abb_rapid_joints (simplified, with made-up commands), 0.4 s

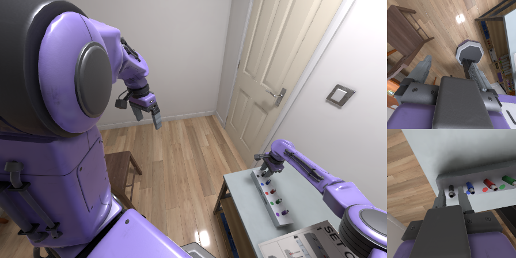R joints 83 9 69 42 -54 -84 110, 641 -115 95, 0 0 -100, -79 -61 0, 32. L joints 170 -14 -38 113 42 -81 -21, 382 411 422, 0 0 -100, 0 -100 0, 94. Torso joints 797. Base. Camera 121 43 759, 63 37 -68, 51 -86 0
T_ROB_R: MoveAbsJ [83.5,8.6,69.1,42.3,-54.0,-83.7,109.5], v10, fine, tool0;
T_ROB_R: g_MoveTo 32.0;
T_ROB_L: MoveAbsJ [169.7,-13.8,-38.1,113.1,41.6,-80.7,-21.0], v10, fine, tool0;
T_ROB_L: g_MoveTo 94.0;
Set_torso [796.9];
Set_base [0.0,0.0,0.0];

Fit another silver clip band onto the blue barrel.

T_ROB_R: MoveAbsJ [84.5,9.2,69.1,43.5,-53.5,-84.3,110.3], v20, fine, tool0;
T_ROB_L: MoveAbsJ [169.6,-13.8,-38.1,113.1,41.6,-80.7,-20.9], v10, fine, tool0;
Set_base [0.3,0.0,0.0];
